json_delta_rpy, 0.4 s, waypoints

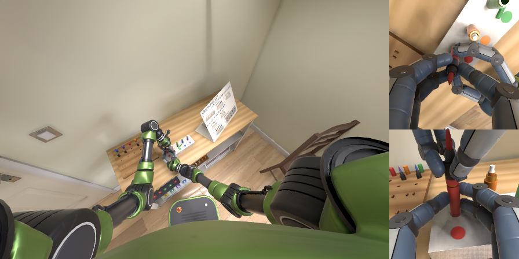R 501 130 66, 91 39 -11, 40 -92 0, 8, tips 0 -12 145, 12 12 146, -12 12 146. L 505 130 112, 4 7 -100, -53 -85 -8, 5, tips 0 13 144, 12 -11 146, -12 -8 146. Base. Camera 103 -10 939, 53 -8 -84, -15 -99 0

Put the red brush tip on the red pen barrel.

{"right": {"position": {"x": -0.4, "y": -0.2, "z": 0.1}, "grip": 0.00, "thumb": {"thumb_x": 0.0, "thumb_y": 22.3, "thumb_z": -11.2}, "index": {"index_x": 0.0, "index_y": -20.8, "index_z": -9.9}, "middle": {"middle_x": 0.0, "middle_y": -20.7, "middle_z": -9.8}}, "left": {"position": {"x": 0.9, "y": -0.4, "z": 0.5}, "rotation": {"roll": 2.3, "pitch": -1.9, "yaw": 19.5}, "grip": 0.13, "thumb": {"thumb_x": 0.0, "thumb_y": 6.4, "thumb_z": 0.6}, "index": {"index_x": 0.0, "index_y": -6.4, "index_z": 0.1}, "middle": {"middle_x": 0.0, "middle_y": -8.9, "middle_z": 0.0}}, "base": {"forward": -0.1, "left": -0.2, "turn_left": 0.0}}
